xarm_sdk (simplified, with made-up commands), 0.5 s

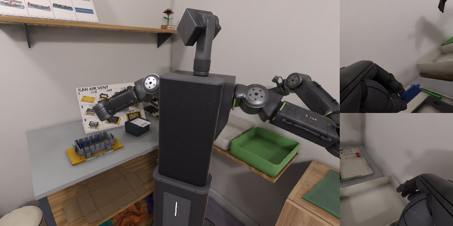R 325 -268 285, -11 51 -85, 98 18 -2, 81, tips 13 -10 103, 18 89 104, 3 90 105, -11 90 102, -24 88 86. L 392 341 151, 20 -55 -81, -57 61 -55, 1, tips 12 -32 105, 21 -46 105, 6 -46 106, -8 -34 53, -18 -34 47. Base. Camera -633 -129 578, 86 32 -40, 36 -93 4
right.set_servo_cartesian([325.4, -268.4, 285.4, -178.7, -31.6, 99.7])
right.set_gripper_position(850)
right.move_thumb(12.6, -10.3, 103.3)
right.move_index(17.7, 89.0, 104.3)
right.move_middle(3.3, 89.5, 105.3)
right.move_ring(-10.5, 89.9, 102.2)
right.move_little(-23.6, 87.9, 85.7)
left.set_servo_cartesian([391.7, 341.3, 151.0, -145.7, -10.9, -144.1])
left.set_gripper_position(12)
left.move_thumb(12.0, -32.3, 105.0)
left.move_index(20.6, -46.0, 105.5)
left.move_middle(5.9, -46.1, 105.7)
left.move_ring(-7.9, -34.0, 53.1)
left.move_little(-18.0, -33.8, 47.5)
base.move(0.0, 0.0, 0.0)

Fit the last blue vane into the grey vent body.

right.set_servo_cartesian([322.6, -266.8, 286.7, -178.8, -31.5, 99.8])
right.move_thumb(12.5, -10.3, 103.3)
right.move_index(17.8, 89.0, 104.3)
right.move_ring(-10.6, 89.9, 102.2)
left.set_servo_cartesian([389.1, 342.8, 151.6, -145.6, -10.9, -144.1])
left.set_gripper_position(0)
left.move_thumb(13.1, -36.6, 103.6)
left.move_index(20.2, -44.5, 105.0)
left.move_middle(5.6, -43.9, 104.6)
left.move_ring(-7.9, -34.0, 53.3)
left.move_little(-17.8, -33.8, 47.5)
base.move(-83.0, 9.5, 10.6)
